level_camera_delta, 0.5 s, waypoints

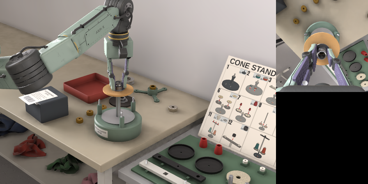R -51 594 1369, 0 100 0, 98 0 22, 25. Base. Camera 1571, 1 42 91, 100 -2 0

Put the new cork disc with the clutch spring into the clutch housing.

R500518500500500500491 B500500500
